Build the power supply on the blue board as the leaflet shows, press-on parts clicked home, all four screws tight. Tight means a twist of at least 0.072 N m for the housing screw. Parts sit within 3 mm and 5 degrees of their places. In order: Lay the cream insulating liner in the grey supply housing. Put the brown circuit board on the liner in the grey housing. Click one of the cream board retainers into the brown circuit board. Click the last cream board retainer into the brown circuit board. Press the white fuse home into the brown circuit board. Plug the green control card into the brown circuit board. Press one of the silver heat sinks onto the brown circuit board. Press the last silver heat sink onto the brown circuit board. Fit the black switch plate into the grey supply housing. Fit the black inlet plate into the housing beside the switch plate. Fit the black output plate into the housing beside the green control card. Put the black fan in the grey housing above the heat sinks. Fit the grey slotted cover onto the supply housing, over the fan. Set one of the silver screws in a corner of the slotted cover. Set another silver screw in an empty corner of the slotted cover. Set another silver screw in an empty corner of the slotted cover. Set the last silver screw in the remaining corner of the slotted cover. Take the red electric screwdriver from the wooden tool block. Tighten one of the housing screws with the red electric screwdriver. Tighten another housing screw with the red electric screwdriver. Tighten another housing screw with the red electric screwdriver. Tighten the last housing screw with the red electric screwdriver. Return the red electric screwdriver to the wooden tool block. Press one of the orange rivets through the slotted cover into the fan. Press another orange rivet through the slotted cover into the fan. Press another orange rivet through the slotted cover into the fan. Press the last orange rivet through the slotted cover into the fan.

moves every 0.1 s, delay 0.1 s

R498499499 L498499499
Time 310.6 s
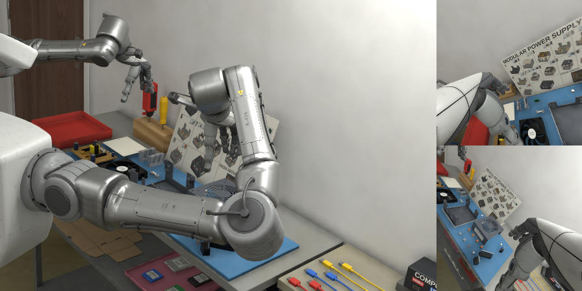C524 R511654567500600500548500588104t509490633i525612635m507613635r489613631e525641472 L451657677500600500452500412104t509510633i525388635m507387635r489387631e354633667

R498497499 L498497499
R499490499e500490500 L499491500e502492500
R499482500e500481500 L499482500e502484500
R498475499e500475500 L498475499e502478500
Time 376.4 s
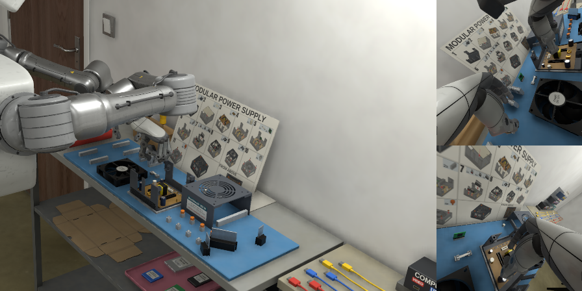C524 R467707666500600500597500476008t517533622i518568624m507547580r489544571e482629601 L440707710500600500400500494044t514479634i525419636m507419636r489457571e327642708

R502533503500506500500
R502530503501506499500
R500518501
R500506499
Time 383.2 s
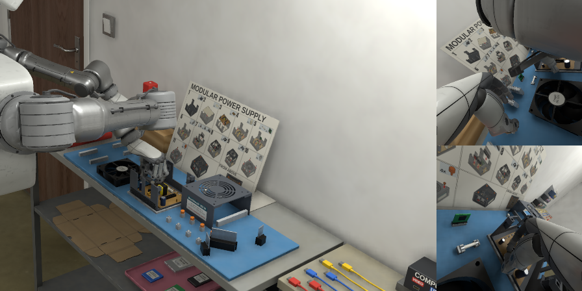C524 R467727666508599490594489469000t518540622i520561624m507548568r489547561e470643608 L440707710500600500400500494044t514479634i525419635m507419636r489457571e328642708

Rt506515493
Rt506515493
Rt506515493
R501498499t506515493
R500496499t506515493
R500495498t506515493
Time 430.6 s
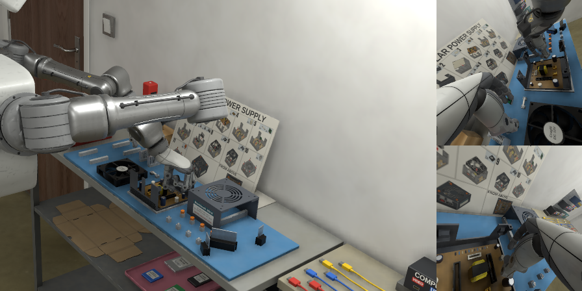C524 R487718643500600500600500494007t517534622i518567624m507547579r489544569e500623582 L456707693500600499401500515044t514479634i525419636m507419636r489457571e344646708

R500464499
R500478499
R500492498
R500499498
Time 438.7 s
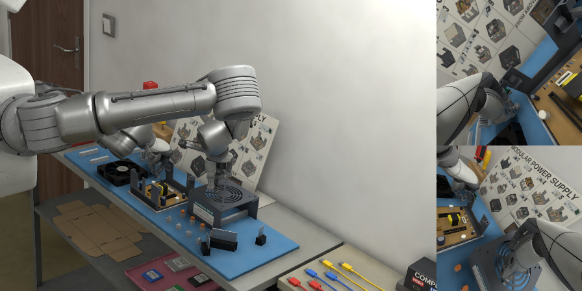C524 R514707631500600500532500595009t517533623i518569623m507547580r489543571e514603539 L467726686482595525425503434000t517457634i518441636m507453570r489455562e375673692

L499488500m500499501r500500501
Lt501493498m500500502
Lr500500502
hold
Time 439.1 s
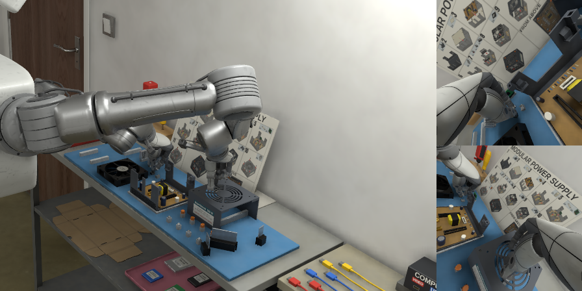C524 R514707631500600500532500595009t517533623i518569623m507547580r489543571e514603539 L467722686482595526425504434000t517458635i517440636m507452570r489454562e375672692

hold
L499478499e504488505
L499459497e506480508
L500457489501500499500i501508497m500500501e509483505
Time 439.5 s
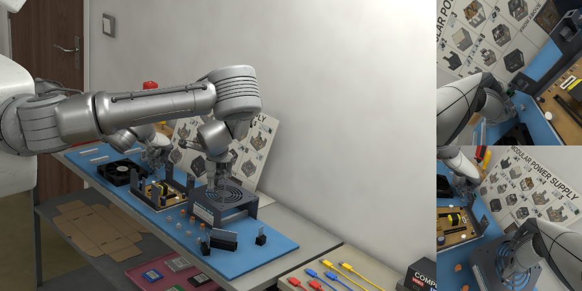C524 R514707631500600500532500595009t517533623i518569623m507547580r489543571e514603539 L467719686482595526425504434000t517458635i517440636m507452570r489454563e375670693

L501470477502500498500t501492498i502510497e513493498
L502481461504500496500t501491497i502511496m500500499r500500499e519503491
L503489449505500495500t501489496i502511496m500500498r500500498e525510484
L503496443506500495500t502488495i502512495e529515478
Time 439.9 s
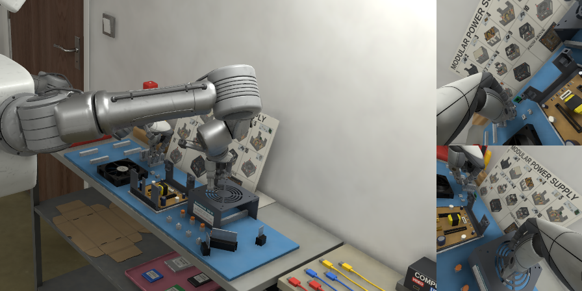C524 R514707631500600500532500595009t517533623i518569623m507547580r489543571e514603539 L468705677486595528425508435000t517458635i518441636m507452571r489454563e380667693

L503499443506500495500t502486495i502513495m500500498r500499499e530515475
L503501445505500495500t502487496r500499499e531511475
L503504450504500495500t502487496e537482486
L501516467503500497500t501487496e529476494
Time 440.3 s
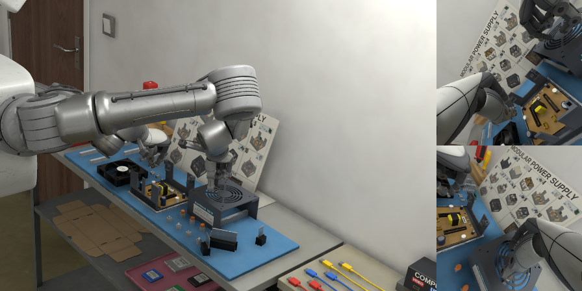C524 R514707631500600500532500595009t517533623i518569623m507547580r489543571e514603539 L469705654494593536426520436000t517458634i518441635m507452568r489453561e391672683

L500528486502500499500e512493495
L499536496e499511494
L498535500e495514495
L498522500
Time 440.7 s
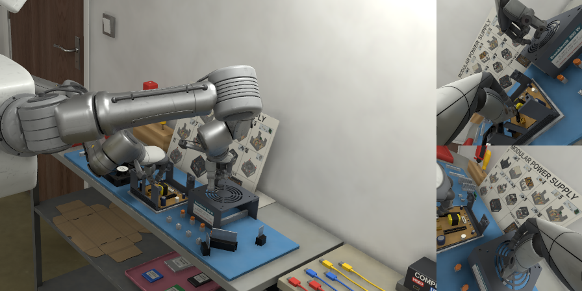C524 R514707631500600500532500595009t517533623i518569623m507547580r489543571e514603539 L469715645497592539427524437000t517458635i518441635m507452568r489453560e398669680

L498508500
hold
Lt501491497i501510497
Lt501494498i501506498r500500501
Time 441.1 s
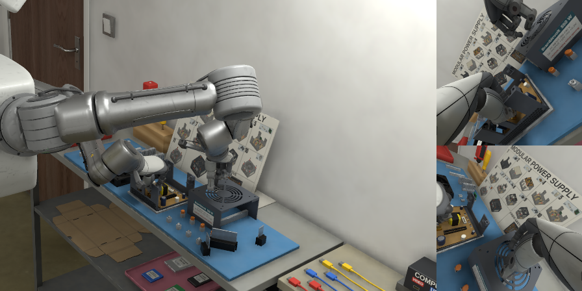C524 R514707631500600500532500595009t517533623i518569623m507547580r489543571e514603539 L469721645497592539426524437000t517458635i518441635m507452568r489453560e397671679

Lm500500502r500501502
hold
L499502500m500500502r500501502
L499505501
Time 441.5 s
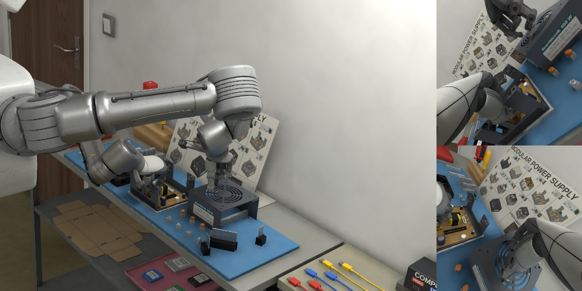C524 R514707631500600500532500595009t517533623i518569623m507547580r489543571e514603539 L469721645497592538426524437000t517458635i517440636m507452570r489454562e397671679

L499506501
L499505501
hold
Lt501493498i501508497
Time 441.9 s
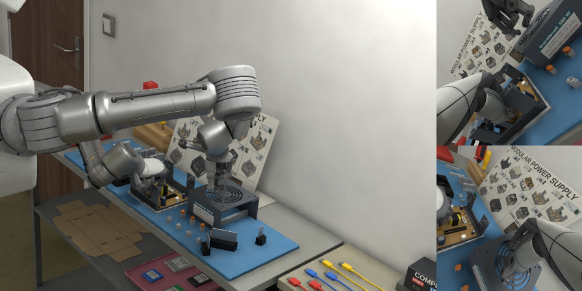C524 R514707631500600500532500595009t517533623i518569623m507547580r489543571e514603539 L469723646497592538426524437000t517458635i517440636m507452570r489454563e397672679

Lt501491498i501510497r500500499
Lt502490497i502511496m500500499r500499498
Lt501492497i501508497
L499500501500499500500t500497499i500502499r500500501
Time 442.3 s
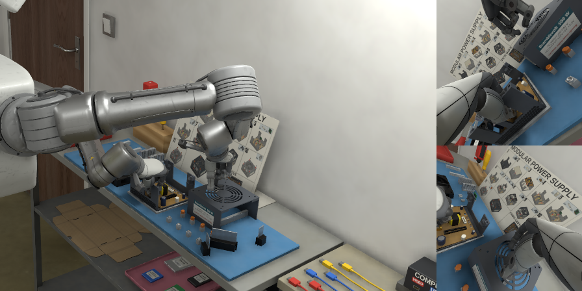C524 R514707631500600500532500595009t517533623i518569623m507547580r489543571e514603539 L469723646497592538426524437000t517458635i518441635m507452570r489454562e397673679

Lt500500499i500499500m500500501
Lt500501500i500499500
Li500499500
Lt500501500i500499500
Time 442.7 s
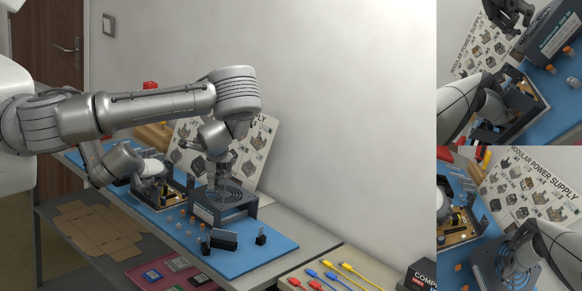C524 R514707631500600500532500595009t517533623i518569623m507547580r489543571e514603539 L469723646497592538427524436000t517460635i517440636m507452570r489454563e397673679

Lt500503500i500497500
Lt499504500i499496500
Li499497500
L499500500
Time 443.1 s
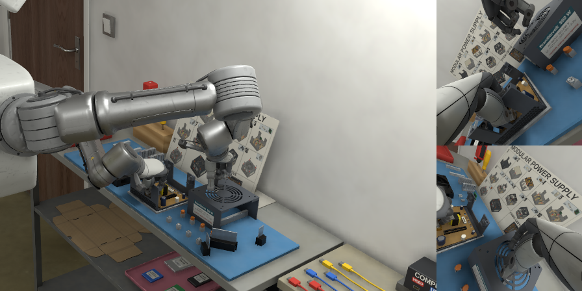C524 R514707631500600500532500595009t517533623i518569623m507547580r489543571e514603539 L469723646497592538427524436002t516462634i517437636m507452571r489454563e397673678

Lt500503500
L498496499
L499492499
L499487499t499503501
L499482499
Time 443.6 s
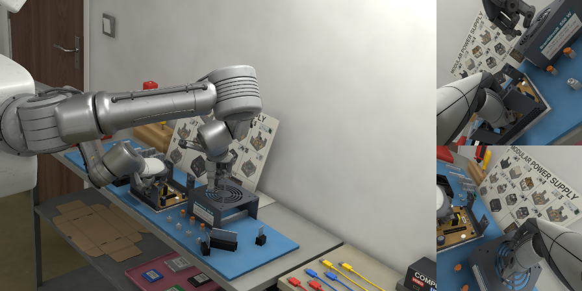C524 R514707631500600500532500595009t517533623i518569623m507547580r489543571e514603539 L470722645497592538427524436003t516464634i517436636m507452571r489454563e397672678

L499474499e505487505
L499467499t500499500e506483506
L499462500m500501501r500501501e508475508
L499463500m500500502r500502504e512462511
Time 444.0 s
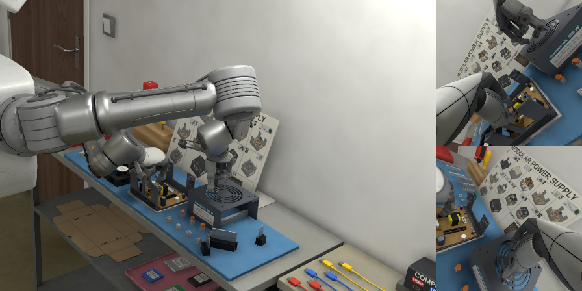C524 R514707631500600500532500595009t517533623i518569623m507547580r489543571e514603539 L470712645497592538427524436005t516465635i517436636m507452571r489454563e399668680

L499475500t500499500m500499504r500501505e511467508
Lm499499504r500501506
Lm499501507
Lm500502505r500501503
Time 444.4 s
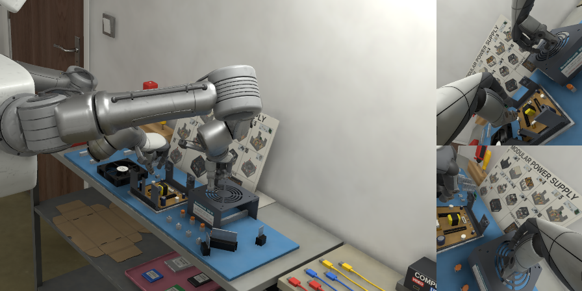C524 R514707631500600500532500595009t517533623i518569623m507547580r489543571e514603539 L470702645497592538427524436004t516464635i517436636m507451574r489456568e403657682

Lt500499500i500499500m500499501
Lt502491499i499485502m500499505r500500502
Lt505471493i499456498m498490533r500501517
Lt510448480i502430484m496448556r497473551
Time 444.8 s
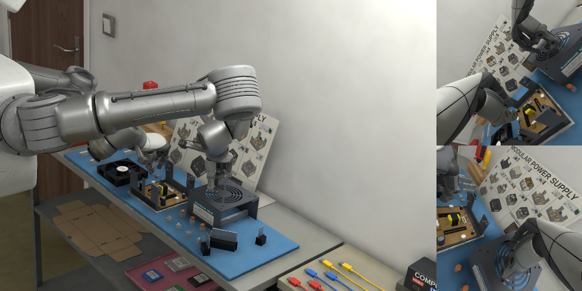C524 R514707631500600500532500595009t517533623i518569623m507547580r489543571e514603539 L470702645497592538427524436003t516462635i517432636m507452579r489457571e403657682

Lt512444470i511429470m494392531r493418551
Li510455473m499399502r493394520
Lt504483486i509480483m503440480r495414482
Lt502493493i504497498m503485489r499470485
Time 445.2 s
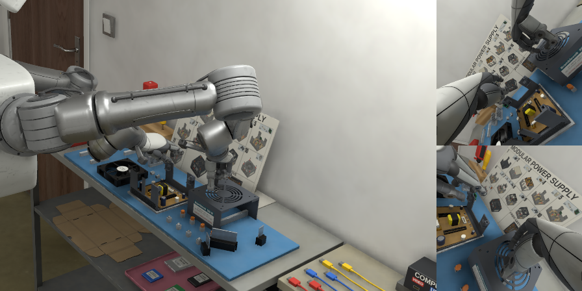C524 R514707631500600500532500595009t517533623i518569623m507547580r489543571e514603539 L470702645497592538427524436033t528403609i524352612m501356628r483383630e403657682

Lt500501500i499508508m501501500r500494494
Lt498512499i491541527m499539518r501522513
Lt495531495i490574529m500592504r504575512
Lt494547486i494582517m502601467r507601476
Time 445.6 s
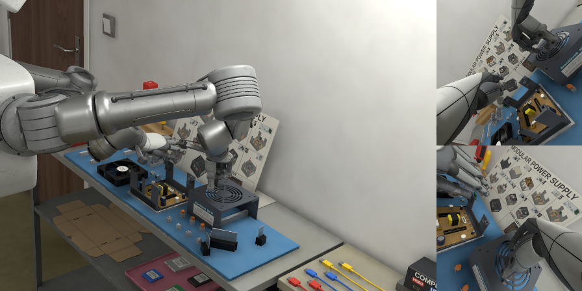C524 R514707631500600500532500595009t517533623i518569623m507547580r489543571e514603539 L470702645497592538427524436028t529400604i524360620m504351624r482355615e403657682

Lt495542484i500560502m503567446r506578450
Lt498523484i501530497r504531450
Lt500505491
Lt500502499i500504499m500501496r500500492
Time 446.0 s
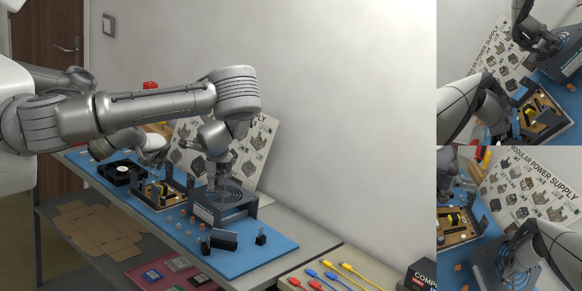C524 R514707631500600500532500595009t517533623i518569623m507547580r489543571e514603539 L470702645497592538427524436000t523449589i518442637m506452584r489456580e403657682

L498499500500501500500t500502499i500504499r500500497
L498499500499505500500
L498499500498509500500
L497500501498511500500
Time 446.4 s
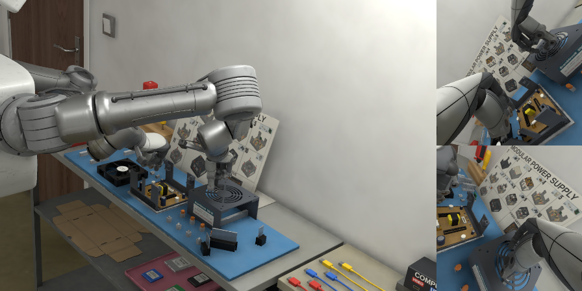C524 R514707631500600500532500595009t517533623i518569623m507547580r489543571e514603539 L470702645498592538425524438000t523452587i518447635m506453580r489456572e402657683

L497500501497511499500
L497500501497511499500
L498499501498512500500
L498500501498512500500e486488513
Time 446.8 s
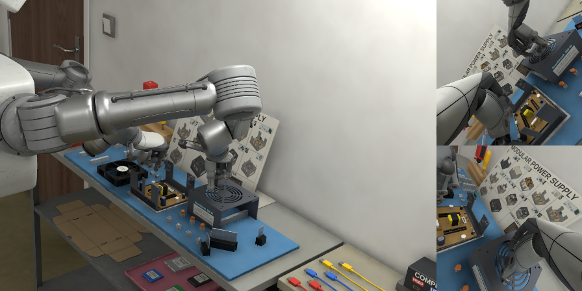C524 R514707631500600500532500595009t517533623i518569623m507547580r489543571e514603539 L469703645504594535416522450000t523452587i518448635m506453580r489456572e397654688

L497500501497511500500
L497500501497511500500
L498499501497511499500
L498499501497512499500
